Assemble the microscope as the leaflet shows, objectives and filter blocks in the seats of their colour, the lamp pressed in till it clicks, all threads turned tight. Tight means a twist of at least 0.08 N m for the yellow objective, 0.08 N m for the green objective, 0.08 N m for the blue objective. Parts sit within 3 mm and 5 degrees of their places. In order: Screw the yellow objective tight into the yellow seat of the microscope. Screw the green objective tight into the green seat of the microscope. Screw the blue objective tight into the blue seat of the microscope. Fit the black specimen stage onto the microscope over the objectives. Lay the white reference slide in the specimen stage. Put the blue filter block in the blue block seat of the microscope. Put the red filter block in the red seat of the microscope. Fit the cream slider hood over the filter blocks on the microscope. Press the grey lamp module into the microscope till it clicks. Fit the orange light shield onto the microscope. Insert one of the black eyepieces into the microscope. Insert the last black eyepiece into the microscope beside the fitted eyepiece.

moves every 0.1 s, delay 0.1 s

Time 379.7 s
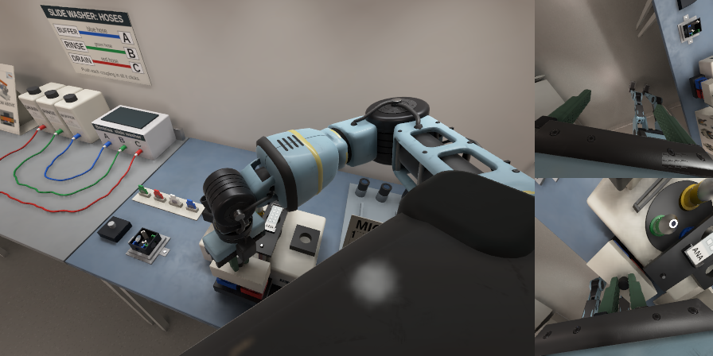C544 R484631317500600500576500565017e555563344 L387567255500600501585500553110e365540186 E468544

R500501500
hold
hold
hold
R500501500500500501500
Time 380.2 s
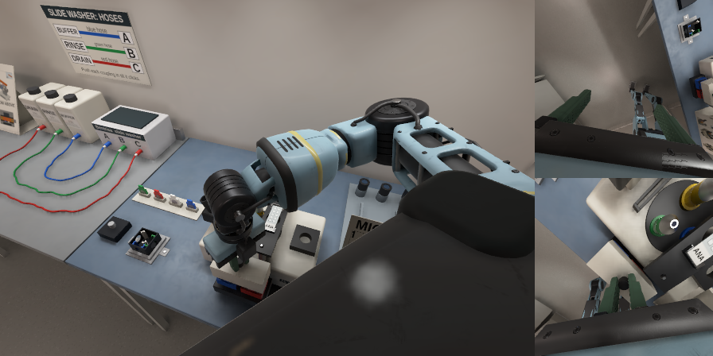C544 R484631317500600500576500565017e555564344 L387568255500600501585500553110e365540185 E468544

R500503499501500502500
R500504499
R500505500
R500506500
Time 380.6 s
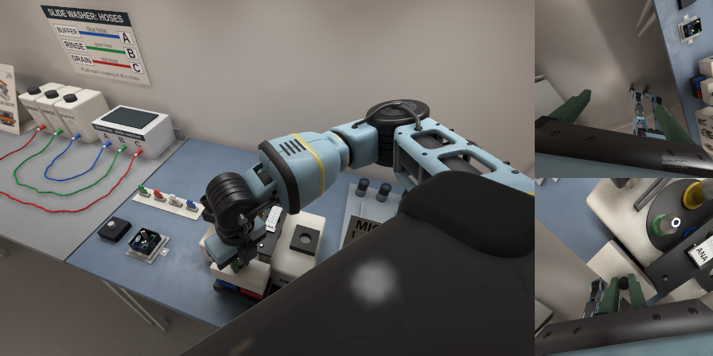C544 R484633317498600501576501565017e556565343 L387567255500600501585500553110e365540186 E468544

R500506500
R499505500
R500505500
R500505499
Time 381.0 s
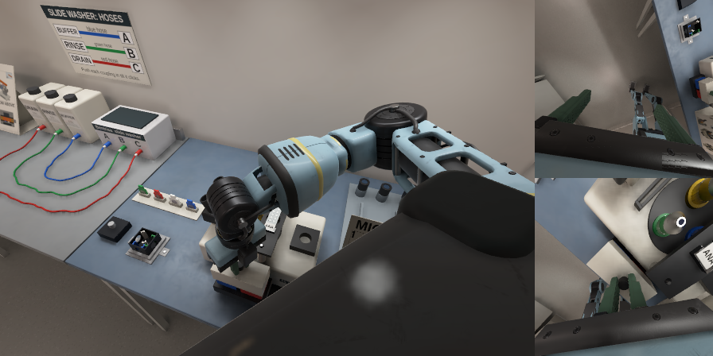C544 R484636317498600501576501565017e555566343 L387567255500600501585500553110e365540185 E468544

R500505500
R500505500
R500506500
R500506500
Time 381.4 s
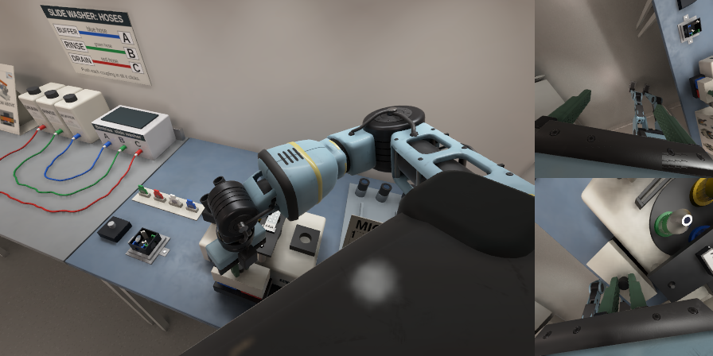C544 R484638317498600501576501565017e555567343 L387567255500600501585500553110e365540185 E468544

R500505500
R500505500
R500505500
R500505500
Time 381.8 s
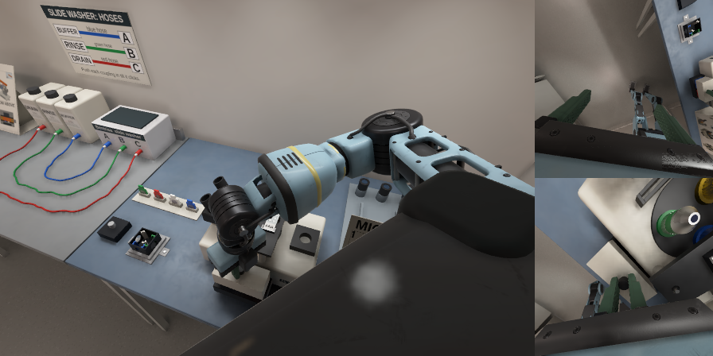C544 R484641317498600501576501565017e555569343 L387567255500600501585500553110e365540185 E468544

R500505499
R500506499
R500505500
R500503500
